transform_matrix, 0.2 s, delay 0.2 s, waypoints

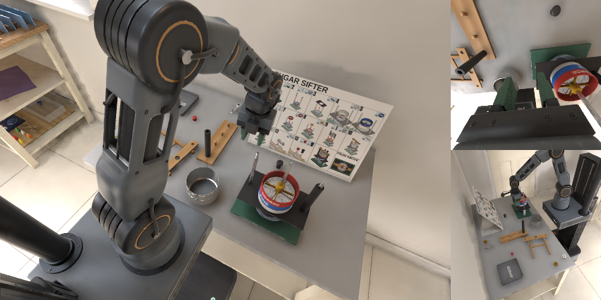R 434 -103 221, 0 -1 -100, 5 -100 1, 40. Base. Camera -36 -217 741, 57 25 -78, 45 -89 5
matrix: 0.999 0.049 -0.004 0.434 0.049 -0.999 -0.011 -0.103 -0.004 0.011 -1.000 0.221; gripper: 0.040
base: 0.000 0.000 0.000

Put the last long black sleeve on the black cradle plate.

matrix: 0.967 -0.254 -0.002 0.436 -0.254 -0.967 -0.003 -0.044 -0.001 0.003 -1.000 0.209
base: 0.000 0.000 -0.001
